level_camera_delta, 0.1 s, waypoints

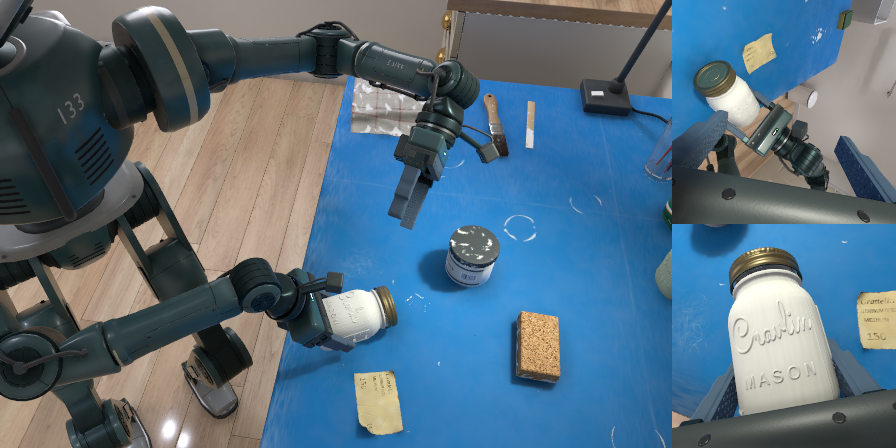R 8 878 506, 57 80 18, 29 1 -96, 76. L 103 686 577, -36 56 -74, -25 -83 -51, 110. Camera 1668, 0 77 63, 100 0 0

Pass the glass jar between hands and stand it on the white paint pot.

R500500500500501499461 L500500500500500500500
